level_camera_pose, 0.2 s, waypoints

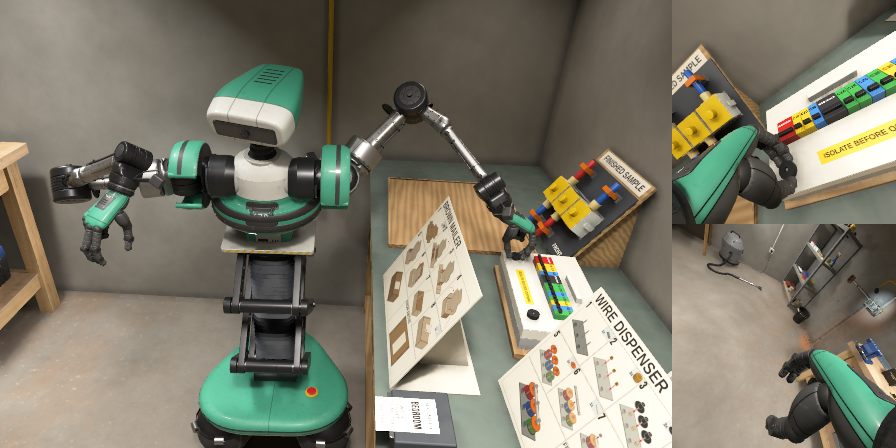R -487 619 944, 1 100 0, -57 0 -82, 55, tips 15 12 124, 24 82 125, 6 82 125, -10 41 66, -21 39 60. L 514 727 1145, -1 100 -1, -100 -1 -4, 19, tips 16 -31 124, 24 -64 125, 5 -65 125, -10 -41 59, -21 -39 53. Base. Camera 826, 1 49 87, 100 -3 0
R378655486501600500443500418055t500500500i500500500m500500500r500500500l500500500 L628682536499600499400499496019t500500500i500500500m500500500r500500500l500500500 B500500500

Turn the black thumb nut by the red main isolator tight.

Rr499500499 L628682536499600499407500537004t499490498i499508498m501505498r500500498l500499499
